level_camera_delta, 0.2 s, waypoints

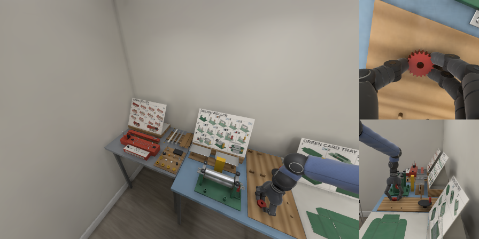R 481 799 306, -1 100 0, 14 0 99, 31, tips 0 -28 176, 15 27 177, -15 25 177. Base. Camera 829, 0 56 83, 100 1 0

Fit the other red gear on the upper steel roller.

R500500500500500500485t500521492i500483495m500483495 B500500500
